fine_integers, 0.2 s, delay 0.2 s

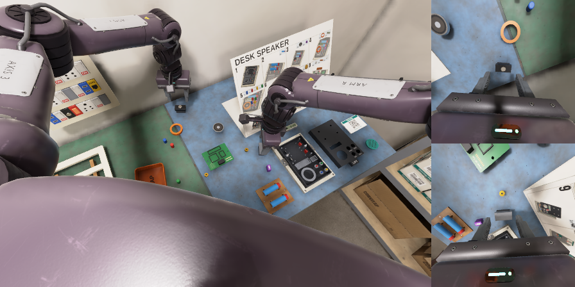R 485 -41 64, 0 0 -100, 96 28 0, 56. L 570 314 85, -1 0 -100, -29 96 1, 56. Base. Camera 120 21 710, 43 14 -89, 30 -95 0
48473,-4114,6367,18810,25126,-29,5563,57038,31352,8464,4521,-31044,-82,5563,0,0,0

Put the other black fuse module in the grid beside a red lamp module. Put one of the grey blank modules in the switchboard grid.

48403,-4136,6370,18809,25123,-27,5563,56959,31316,6384,4522,-31095,-67,5563,-33,3,3
